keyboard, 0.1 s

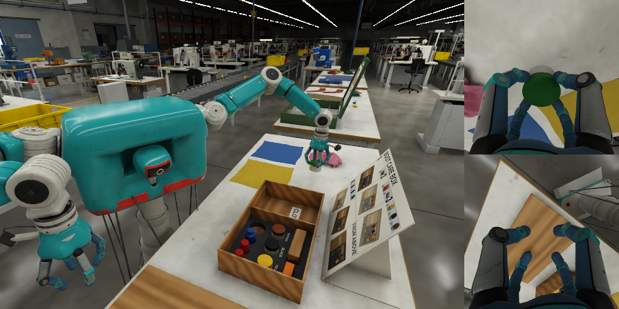R -305 414 327, 1 100 0, 55 0 83, 48, tips 0 -30 123, 31 0 123, 0 31 123, -31 0 123. L 393 523 999, 0 100 1, -10 1 -99, 48, tips 0 30 123, 31 0 123, 0 -31 123, -31 0 123. Base. Camera 616, 0 43 90, 100 1 0

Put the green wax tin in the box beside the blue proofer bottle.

L> a2 r18 s3 x15
